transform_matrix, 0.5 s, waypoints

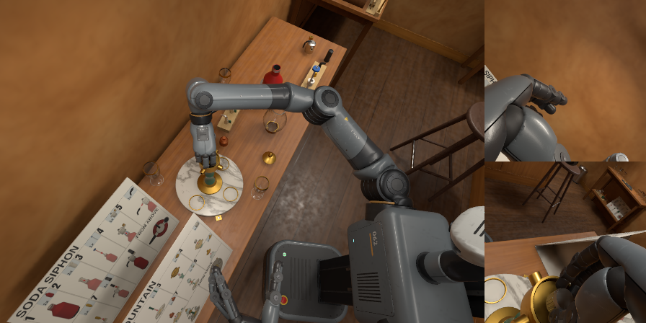R 606 -290 255, -1 0 -100, -21 98 0, 22, tips 16 27 123, 25 67 125, 6 65 125, -13 40 67. L 476 54 496, 20 -98 7, -98 -20 -2, 96, tips 17 13 122, 29 -106 123, 6 -107 125, -18 -107 121. Base. Camera 537 85 1012, -5 -44 -90, -99 -10 10
right matrix: -0.977 -0.214 -0.006 0.606 -0.214 0.977 0.001 -0.290 0.006 0.002 -1.000 0.255; gripper: 0.022; thumb: 0.016 0.027 0.123; index: 0.025 0.067 0.125; middle: 0.006 0.065 0.125; ring: -0.013 0.040 0.067
left matrix: -0.029 -0.980 0.198 0.476 0.062 -0.199 -0.978 0.054 0.998 -0.016 0.067 0.496; gripper: 0.096; thumb: 0.017 0.013 0.122; index: 0.029 -0.106 0.123; middle: 0.006 -0.107 0.125; ring: -0.018 -0.107 0.121
base: 0.000 0.000 0.000

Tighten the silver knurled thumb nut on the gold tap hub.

right matrix: -0.736 0.676 -0.007 0.605 0.677 0.736 -0.004 -0.291 0.002 -0.008 -1.000 0.254; gripper: 0.001; thumb: 0.022 0.068 0.105; index: 0.023 0.043 0.115; middle: 0.006 0.044 0.115; ring: -0.013 0.040 0.062
